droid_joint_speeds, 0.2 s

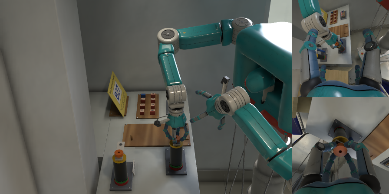R joints 81 36 -91 99 83 -72 -155, 415 -108 157, -1 -2 -100, -57 -82 3, 32, tips 0 -22 124, 22 0 124, 0 23 124, -23 0 125. L joints 51 45 -33 123 -84 70 -88, 359 53 376, -5 -78 -63, -95 -16 27, 126, tips 0 73 123, 73 0 123, 0 -73 123, -73 0 123. Torso joints 516. Base. Camera 903 1018 1091, -26 -82 -51, -94 33 -4

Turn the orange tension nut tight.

[0.00, 0.00, 0.00, 0.01, 0.00, 0.00, 0.01, 0.88, 0.000, 0.071, -0.036, -0.099, 0.000, -0.056, 0.000, -0.101, -0.061, 0.101, 0.000, -0.061, 0.00, 0.00, 0.00, 0.01, 0.00, 0.00, 0.00, 0.00, 0.000, 0.000, 0.000, 0.000, 0.000, 0.000, 0.000, 0.000, 0.000, 0.000, 0.000, 0.000, 0.000, 0.000, 0.000, 0.00]
